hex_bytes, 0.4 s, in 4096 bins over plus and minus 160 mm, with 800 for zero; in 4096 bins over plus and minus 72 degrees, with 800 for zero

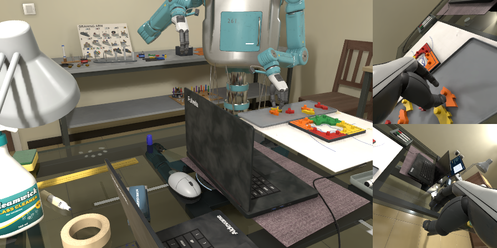R -13 179 1293, 0 100 0, 9 0 -100, 31, tips 15 24 124, 24 70 125, 6 70 125. L 398 422 1274, 0 100 0, -45 0 89, 12, tips 15 -28 125, 15 -66 126, 7 -43 74. Base. Camera 469, 0 37 93, 100 1 0

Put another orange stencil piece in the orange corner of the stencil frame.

800800800800800800AAE8008008008008008008008008008008078A0800800800F818007B6800806860803800800800800800800
